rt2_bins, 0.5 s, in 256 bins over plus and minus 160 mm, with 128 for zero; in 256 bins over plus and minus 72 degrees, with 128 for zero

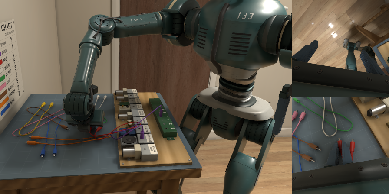R 428 -282 16, -52 -48 -71, -68 74 0, 10. L 379 334 227, 0 0 -100, 0 -100 0, 110. Base. Camera 862 368 444, -68 -63 -37, -69 72 5

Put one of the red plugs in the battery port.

0 125 132 155 131 127 128 255 128 128 128 128 128 128 0 128 128 128
